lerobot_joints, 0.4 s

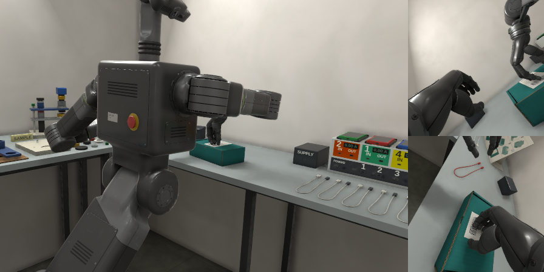R joints 85 -1 -88 66 80 -61 -7, 505 148 87, 6 -17 -98, 30 94 -15, 30, tips 15 24 125, 20 68 125, 4 70 125, -12 70 122, -28 72 109. L joints -24 45 21 130 30 -16 16, 438 348 163, 81 -9 -59, -57 16 -81, 26, tips 15 -26 125, 21 -67 125, 4 -68 125, -13 -68 121, -28 -69 109. Torso joints 307. Base. Camera -603 -760 395, 74 65 -19, 67 -74 5
{"right_j1.pos": 85.1, "right_j2.pos": -1.2, "right_j3.pos": -87.5, "right_j4.pos": 66.4, "right_j5.pos": 80.3, "right_j6.pos": -60.6, "right_j7.pos": -6.7, "right_grip.pos": 32, "right_thumb_x.pos": 14.8, "right_thumb_y.pos": 23.9, "right_thumb_z.pos": 124.6, "right_index_x.pos": 20.5, "right_index_y.pos": 68.3, "right_index_z.pos": 124.9, "right_middle_x.pos": 3.7, "right_middle_y.pos": 70.2, "right_middle_z.pos": 125.1, "right_ring_x.pos": -12.5, "right_ring_y.pos": 70.5, "right_ring_z.pos": 121.6, "right_little_x.pos": -27.6, "right_little_y.pos": 72.2, "right_little_z.pos": 109.3, "left_j1.pos": -23.9, "left_j2.pos": 44.6, "left_j3.pos": 21.3, "left_j4.pos": 130.1, "left_j5.pos": 30.3, "left_j6.pos": -16.3, "left_j7.pos": 15.6, "left_grip.pos": 28, "left_thumb_x.pos": 15.0, "left_thumb_y.pos": -26.0, "left_thumb_z.pos": 124.7, "left_index_x.pos": 20.7, "left_index_y.pos": -67.3, "left_index_z.pos": 125.4, "left_middle_x.pos": 3.6, "left_middle_y.pos": -67.5, "left_middle_z.pos": 124.9, "left_ring_x.pos": -13.0, "left_ring_y.pos": -68.0, "left_ring_z.pos": 121.1, "left_little_x.pos": -28.0, "left_little_y.pos": -69.5, "left_little_z.pos": 109.5, "t1.pos": 306.9, "forward.pos": 0.0, "left.pos": 0.0, "turn_left.pos": 0.0}

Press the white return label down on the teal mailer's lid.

{"right_j1.pos": 89.6, "right_j2.pos": 4.2, "right_j3.pos": -85.5, "right_j4.pos": 74.4, "right_j5.pos": 81.4, "right_j6.pos": -63.1, "right_j7.pos": 1.4, "right_grip.pos": 32, "right_thumb_x.pos": 14.7, "right_thumb_y.pos": 23.9, "right_thumb_z.pos": 124.6, "right_index_x.pos": 21.2, "right_index_y.pos": 70.3, "right_index_z.pos": 125.5, "right_middle_x.pos": 3.4, "right_middle_y.pos": 70.0, "right_middle_z.pos": 125.3, "right_ring_x.pos": -12.5, "right_ring_y.pos": 70.5, "right_ring_z.pos": 121.6, "right_little_x.pos": -27.6, "right_little_y.pos": 72.1, "right_little_z.pos": 109.3, "left_j1.pos": -23.8, "left_j2.pos": 44.5, "left_j3.pos": 21.2, "left_j4.pos": 130.2, "left_j5.pos": 30.2, "left_j6.pos": -16.4, "left_j7.pos": 15.6, "left_grip.pos": 28, "left_thumb_x.pos": 14.8, "left_thumb_y.pos": -26.0, "left_thumb_z.pos": 124.7, "left_index_x.pos": 20.7, "left_index_y.pos": -67.9, "left_index_z.pos": 125.4, "left_middle_x.pos": 3.6, "left_middle_y.pos": -67.6, "left_middle_z.pos": 124.9, "left_ring_x.pos": -13.0, "left_ring_y.pos": -68.0, "left_ring_z.pos": 121.1, "left_little_x.pos": -28.0, "left_little_y.pos": -69.7, "left_little_z.pos": 109.5, "t1.pos": 307.1, "forward.pos": 0.0, "left.pos": 0.0, "turn_left.pos": 0.0}
